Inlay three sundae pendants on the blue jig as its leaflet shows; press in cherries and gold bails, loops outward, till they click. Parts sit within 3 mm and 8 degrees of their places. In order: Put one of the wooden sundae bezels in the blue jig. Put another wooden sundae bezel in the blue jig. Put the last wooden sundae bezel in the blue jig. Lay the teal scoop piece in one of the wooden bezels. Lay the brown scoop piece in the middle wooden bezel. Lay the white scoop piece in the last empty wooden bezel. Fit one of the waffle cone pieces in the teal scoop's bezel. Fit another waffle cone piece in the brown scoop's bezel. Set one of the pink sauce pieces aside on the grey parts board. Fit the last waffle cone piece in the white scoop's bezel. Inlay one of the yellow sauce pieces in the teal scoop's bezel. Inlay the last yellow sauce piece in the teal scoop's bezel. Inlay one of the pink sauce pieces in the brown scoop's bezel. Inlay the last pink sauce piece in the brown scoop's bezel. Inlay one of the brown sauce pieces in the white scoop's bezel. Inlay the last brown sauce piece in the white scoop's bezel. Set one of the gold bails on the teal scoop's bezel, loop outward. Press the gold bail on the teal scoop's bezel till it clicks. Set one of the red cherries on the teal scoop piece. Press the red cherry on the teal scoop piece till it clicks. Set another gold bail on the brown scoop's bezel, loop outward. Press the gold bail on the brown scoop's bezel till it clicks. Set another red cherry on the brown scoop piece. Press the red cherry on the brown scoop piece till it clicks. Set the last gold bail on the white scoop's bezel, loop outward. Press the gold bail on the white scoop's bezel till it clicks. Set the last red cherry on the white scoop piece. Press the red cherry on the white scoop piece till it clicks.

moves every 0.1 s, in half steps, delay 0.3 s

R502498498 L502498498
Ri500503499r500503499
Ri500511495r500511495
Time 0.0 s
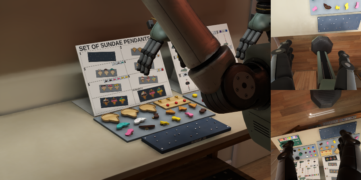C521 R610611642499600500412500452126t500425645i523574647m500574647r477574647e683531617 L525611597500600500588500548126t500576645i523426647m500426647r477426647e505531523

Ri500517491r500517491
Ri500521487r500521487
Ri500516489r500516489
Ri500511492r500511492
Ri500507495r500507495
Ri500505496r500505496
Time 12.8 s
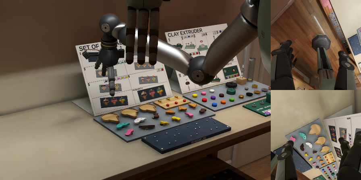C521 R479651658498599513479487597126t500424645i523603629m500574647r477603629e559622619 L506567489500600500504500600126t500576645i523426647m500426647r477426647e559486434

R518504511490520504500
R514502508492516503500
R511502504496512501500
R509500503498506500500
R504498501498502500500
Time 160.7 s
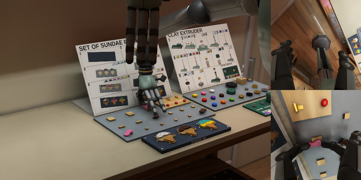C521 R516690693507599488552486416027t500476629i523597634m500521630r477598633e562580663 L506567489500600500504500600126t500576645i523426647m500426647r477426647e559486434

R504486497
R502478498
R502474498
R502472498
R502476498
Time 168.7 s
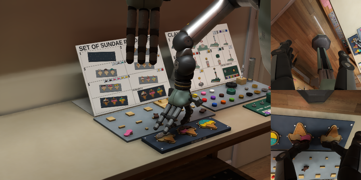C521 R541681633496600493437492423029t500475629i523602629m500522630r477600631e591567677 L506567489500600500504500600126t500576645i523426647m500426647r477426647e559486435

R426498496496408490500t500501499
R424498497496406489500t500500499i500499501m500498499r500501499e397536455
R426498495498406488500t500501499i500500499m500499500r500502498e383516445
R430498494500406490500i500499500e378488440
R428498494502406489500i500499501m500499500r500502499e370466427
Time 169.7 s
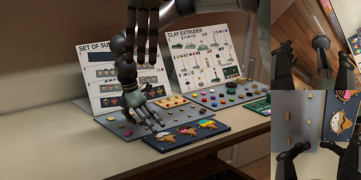C521 R503681631524597510581486443022t500478629i523599632m500518631r477601630e540569650 L505567489500600500504500600126t500576645i523426647m500426647r477426647e559486434

R496514501i500501499
R502510500500498502500
R504504499
hold
R502498498500500500500
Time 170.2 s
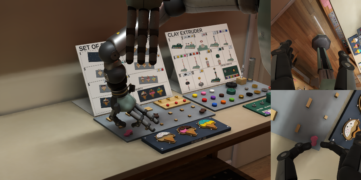C521 R498684632523596518592485463021t500480629i523603629m500519630r477602629e534569642 L506567489500600500504500600126t500576645i523426647m500426647r477426647e559486434

hold
hold
R500512500498500502500
R498526498495500505500
R500526498
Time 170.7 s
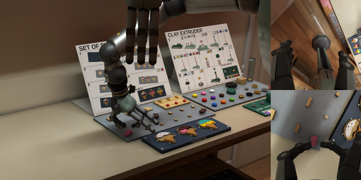C521 R498684631522596518592485463021t500480629i523602629m500519630r477602629e534570642 L506567489500600500504500600126t500576645i523426647m500426647r477426647e559486434

R500518498
R502510498
R502504500
hold
hold
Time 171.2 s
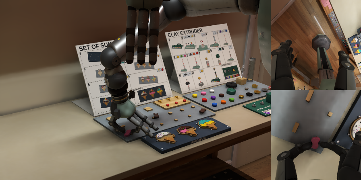C521 R497690631521597515592486463021t500480629i523602629m500519630r477602629e535573641 L506567489500600500504500600126t500576645i523426647m500426647r477426647e559486434

Rt500501500m500499500
Rt500505500m500495500
hold
Rm500495500
Rt500503500m500495500
Rt500498500m500499500
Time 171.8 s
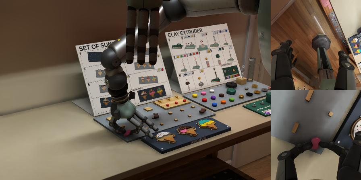C521 R497690631521597515592486463015t500483629i523602629m500515630r477602629e535573641 L506567489500600500504500600126t500576645i523426647m500426647r477426647e559486434

Rt500499499i500498501m500499499r500498502
Ri500497503r500497503
Rt500501499i500497503m500498499r500496504
Ri500497503
Rt500501500i500499501r500499501
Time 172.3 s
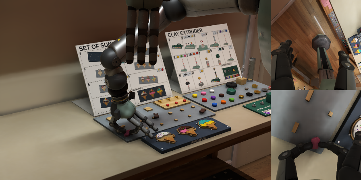C521 R497690631521597515592486463013t500483628i523601630m500513630r477601630e535573641 L506567489500600500504500600126t500576645i523426647m500426647r477426647e559486434

hold
R502494498
R502488498
R502480500
R502474502
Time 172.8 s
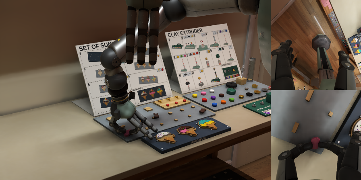C521 R497690631521597515592486463012t500483629i523599632m500513630r477599632e535573641 L506567489500600500504500600126t500576645i523426647m500426647r477426647e559486434

R502474500
R504478499
R502484498
hold
R502498500
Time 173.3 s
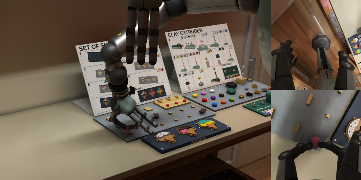C521 R497685631520597515592486463012t500483629i523599632m500513630r477599632e535570643 L506567489500600500504500600126t500576645i523426647m500426647r477426647e559486434

hold
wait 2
R502492500
R504486499500502500500
R508484501500510502500
R514486502500522502500m500499500
